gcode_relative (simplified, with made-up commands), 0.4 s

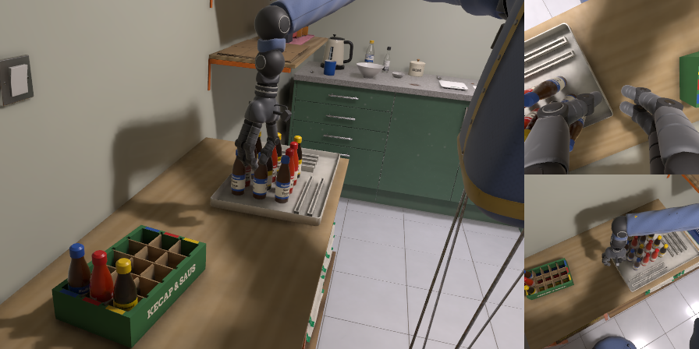R 649 -269 196, 3 8 -100, 39 92 9, 30, tips 0 -27 177, 15 26 178, -15 26 178. Base. Camera 288 879 663, 26 -88 -39, -95 -31 7

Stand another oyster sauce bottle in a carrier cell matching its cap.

G91 G1 X-23.0 Y-89.3 Z-1.9 A-0.3 B0.3 C-3.5 S30.4
